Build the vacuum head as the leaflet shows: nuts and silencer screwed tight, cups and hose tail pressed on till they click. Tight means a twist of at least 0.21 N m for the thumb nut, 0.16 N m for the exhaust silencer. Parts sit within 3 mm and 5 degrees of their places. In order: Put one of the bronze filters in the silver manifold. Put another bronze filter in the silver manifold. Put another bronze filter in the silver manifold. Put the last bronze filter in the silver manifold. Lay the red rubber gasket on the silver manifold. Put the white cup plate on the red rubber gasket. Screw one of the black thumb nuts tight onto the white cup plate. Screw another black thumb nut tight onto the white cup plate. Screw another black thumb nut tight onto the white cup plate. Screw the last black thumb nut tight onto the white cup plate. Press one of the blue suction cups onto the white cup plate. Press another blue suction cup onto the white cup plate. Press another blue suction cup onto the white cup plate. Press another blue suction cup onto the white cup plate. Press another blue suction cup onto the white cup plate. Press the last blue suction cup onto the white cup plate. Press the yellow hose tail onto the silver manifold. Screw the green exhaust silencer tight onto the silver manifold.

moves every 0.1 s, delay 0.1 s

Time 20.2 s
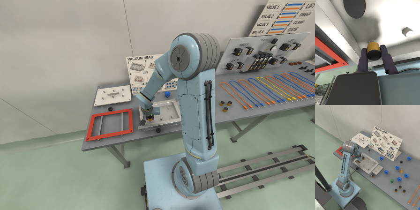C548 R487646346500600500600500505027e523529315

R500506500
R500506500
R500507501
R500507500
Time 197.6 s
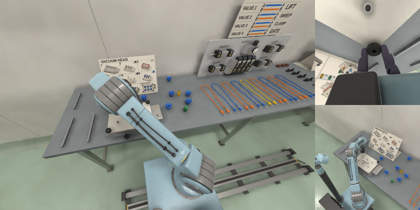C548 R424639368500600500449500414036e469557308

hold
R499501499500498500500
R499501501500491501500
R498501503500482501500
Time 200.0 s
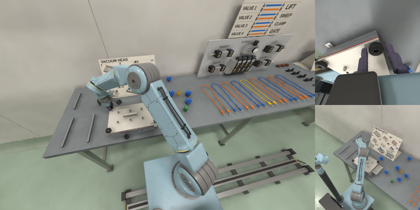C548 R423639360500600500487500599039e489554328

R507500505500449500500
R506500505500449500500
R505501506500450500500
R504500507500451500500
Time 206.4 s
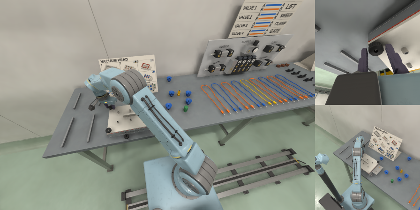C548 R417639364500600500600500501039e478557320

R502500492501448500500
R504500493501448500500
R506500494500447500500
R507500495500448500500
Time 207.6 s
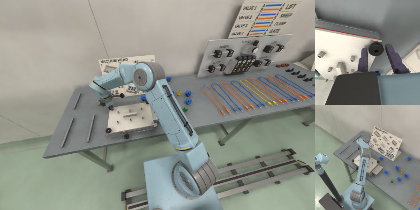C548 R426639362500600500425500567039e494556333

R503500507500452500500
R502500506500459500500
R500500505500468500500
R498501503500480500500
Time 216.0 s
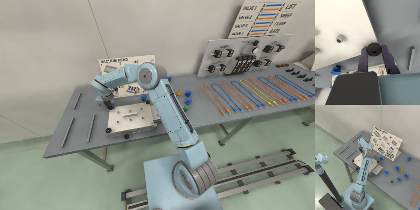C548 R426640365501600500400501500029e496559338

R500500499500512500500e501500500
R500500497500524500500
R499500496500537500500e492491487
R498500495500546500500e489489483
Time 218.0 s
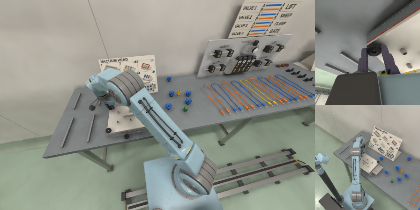C548 R419640366500600501591500458029e475557316

R503501504499552500500
R504501503499552500500
R504501502499547500500
R503501501499538500500
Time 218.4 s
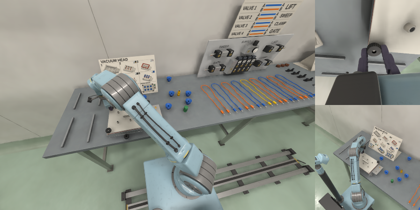C548 R420640368500600501536501407029e471558312

R502501500499528500500
R501501499499520500500
R501501499500512500500
hold
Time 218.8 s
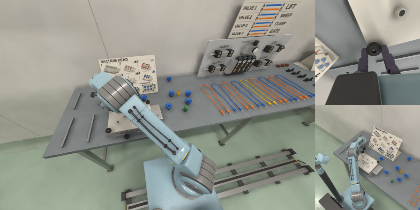C548 R421640368500600500507500400029e470558310

hold
R502501499499510500500
R503501499499518500500
R502501499500513500500
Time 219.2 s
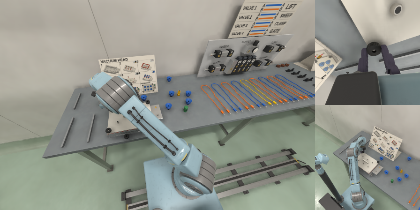C548 R422640368500600500491500400028e469558309

R500501499500504500490
hold
hold
hold
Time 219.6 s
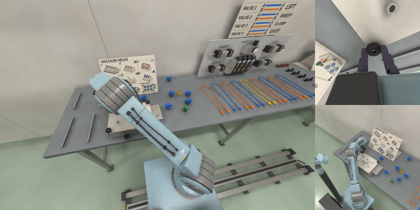C548 R422640368500600500488500401028e469558308

hold
R501501499500510500500
R502501499500518500500
R502501499500514500500
hold
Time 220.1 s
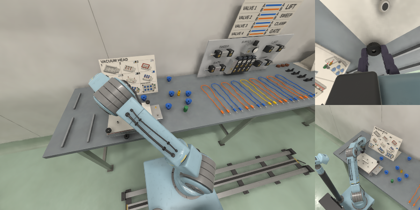C548 R423640368500600501474500404028e469558307

hold
R500501499499502499515
R500501499499502499508
R500501499500501500500
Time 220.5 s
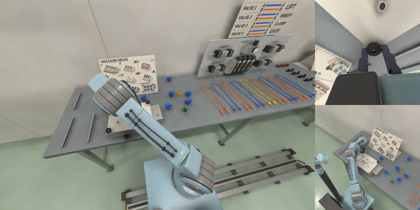C548 R423640368500600500471500404036e468559307

hold
R500500499
R500500500
R501497501
R501489500500499500500
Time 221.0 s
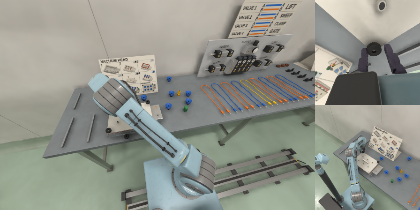C548 R423640368500600500470500405036e468558307

R501481499500498500500
R503481494500491500500e511486498
R507486488500484500500
R511490481500478500500
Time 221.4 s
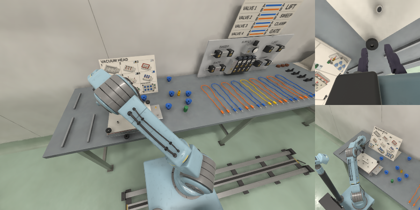C548 R424632366500600500483500401036e473553306

R513493475500473500500
R516496470500469500500
R518498467500466500500
R518499466500464500500
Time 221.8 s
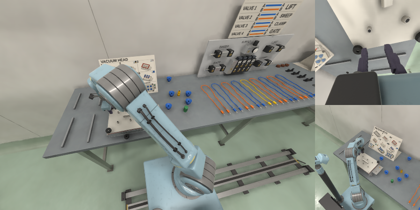C548 R431630353499600500529501404036e481542300

R518500467500464499505
R518501467500465499500
R519501466500464500500
R519501466500465500500
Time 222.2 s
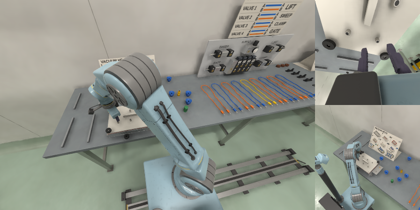C548 R439631338499600500575501434041e491533295

R518503466500465499500
R516507467500466499500
R516511469499465500500
R514514475499470500500
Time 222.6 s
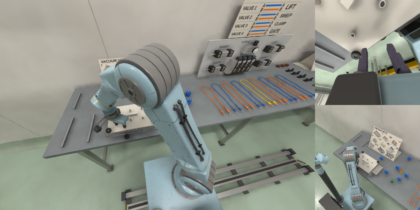C548 R446633325500600500597500476041e497529292

R510518482500475500500
R506521488500480499500
R503522494500485499500
R501521498500492500500
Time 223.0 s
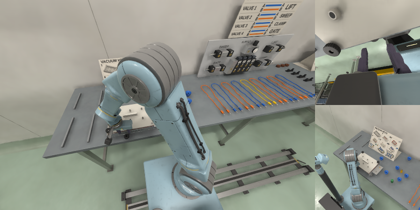C548 R450642318500600500599500514041e497530293

R501518500
R500512500
R500507500
R500503500
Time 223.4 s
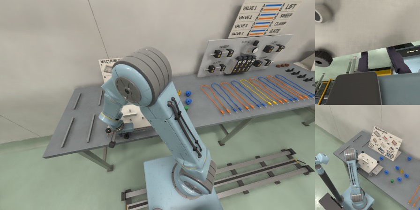C548 R450648318500600500599500516041e494532295

hold
hold
R500500500
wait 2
R500507500
R500514500
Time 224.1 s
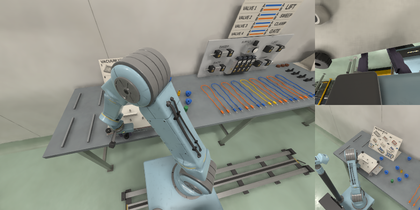C548 R450648318500600500599500516041e494532295

R500514500
R501510500
R502506500
hold
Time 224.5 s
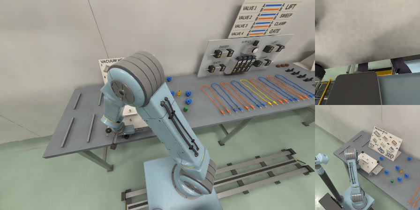C548 R450654318500600500599500516041e490535297

R501500501
R501500500500500500480
hold
R500500500
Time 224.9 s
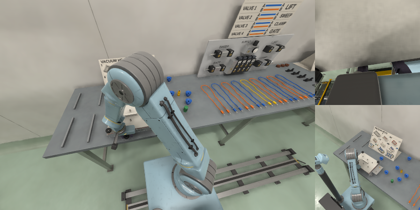C548 R451654318500600500599500516036e490535297

hold
hold
hold
hold
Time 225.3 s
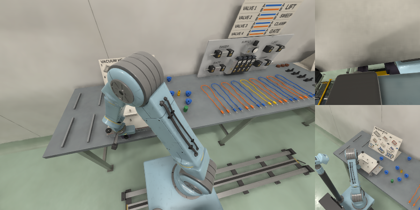C548 R451654318500600500599500516028e490535298

R500500500500500500490
hold
hold
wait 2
R500491498500499500500
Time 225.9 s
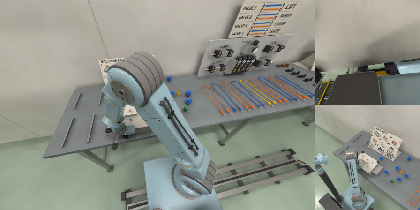C548 R451654318500600500599500516028e490535298

R499482497500497500500
R499481496500491500500
R499485495500484500500
R500484493500477500500
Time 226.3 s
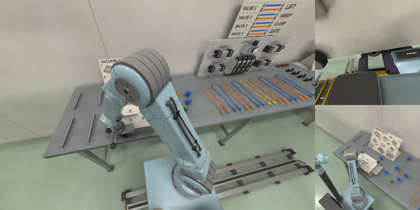C548 R451648316500600500597500526028e495531295

R502480493500472500500
R507479496500468500500
R514481500500466500500
R520484503500465500500
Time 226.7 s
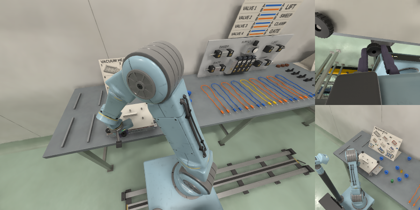C548 R453640314500600500576500565028e504527294

R523487506500465500500
R525489508500464500500
R526490509500464500500
R526491509500464500500
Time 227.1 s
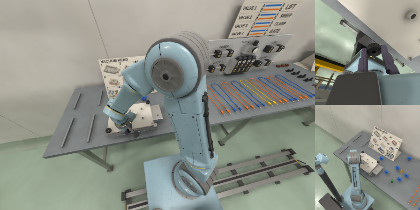C548 R463634317500600500532500595028e515523294

R526492510500465500500
R527492511500464500500
R527491512500464500500
R525492512500465500500
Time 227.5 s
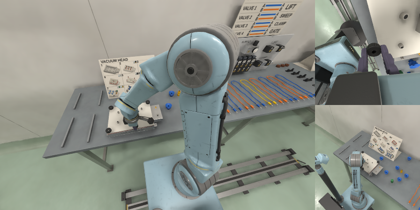C548 R475630322500600500478500598028e524520292

R526493512500465500500
R526493514500464500500
R525493514500464500500
R524496514500466500500
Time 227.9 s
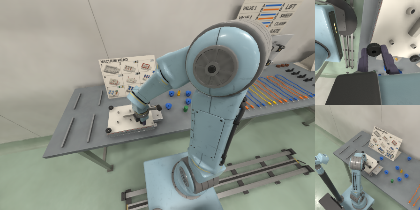C548 R486627327500600500431500573028e531519289

R523498513500468500500
R519501511500474500500
R514504509500479500500
R509508506500486500500
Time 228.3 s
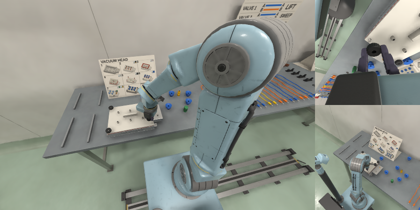C548 R495627332500600500407500536028e534519289

R505510503501492500500
R502508501
R500505500
R500503500
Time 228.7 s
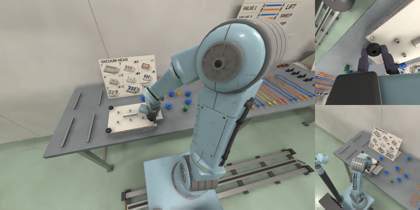C548 R497630334500600500403500526028e533519292

hold
R500501500
hold
hold
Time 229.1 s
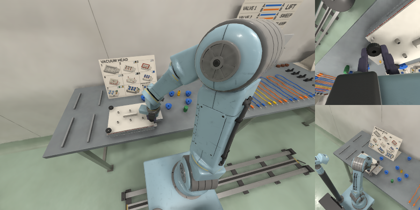C548 R497631334500600500403500526028e533520292

hold
hold
R500505500
R500511500
R500512500
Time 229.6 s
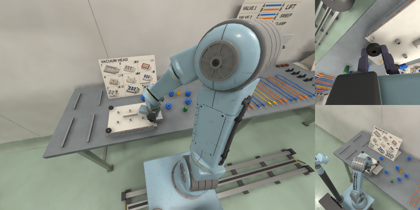C548 R497632334500600500403500526028e533520293

R500511500
R500508500
R500506500
R500506500
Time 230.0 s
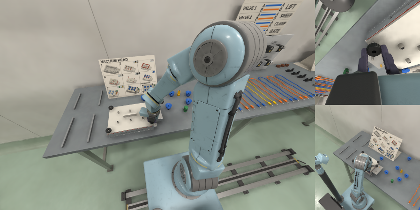C548 R497637334500600500403500526028e532521298

R500506500
R500505501
R500504500
hold
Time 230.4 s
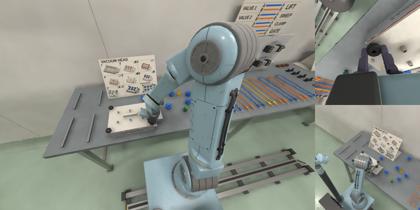C548 R497639334500600500403500526028e531522300

hold
R499502499500511500500
R499502497499525500500
R498502496499538501500
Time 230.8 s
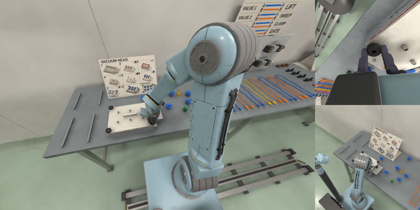C548 R497639333500600500410500543028e530522299

R497502496500548501500
R495502496500553500500
R494502497500554500500
R494502498500553500500
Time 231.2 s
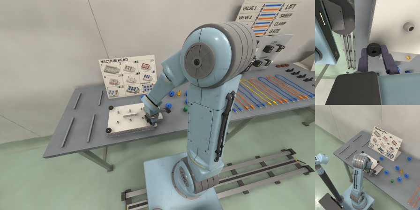C548 R495639331500600500455500589028e528521297

R494502499500553500500
R494502501500553500500
R494502502500554500500
R494502503500554500500
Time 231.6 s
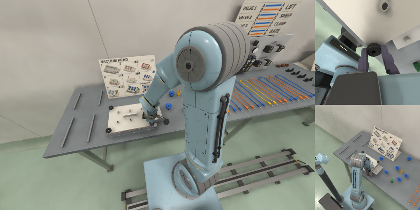C548 R493639331500600500542500591028e523521295

R495502504500554500500
R496502505500554500500
R497502506500554500500
R498502506500554500500
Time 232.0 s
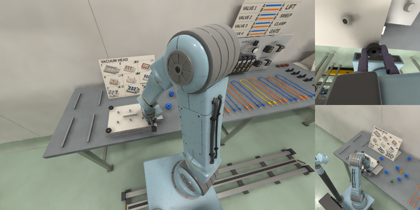C548 R491639333500600500595500533028e519522294

R499502507500554500500
R501502507500555500500
R502502506500553501500
R503502506500553500500
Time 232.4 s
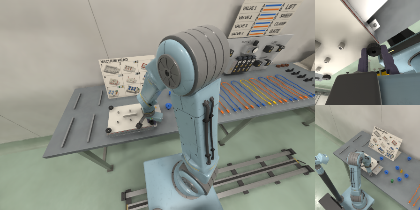C548 R490639336500600500593500462028e516523293

R504502505500553500500
R505502504500554501500
R506502503500554500500
R506502502500553500500
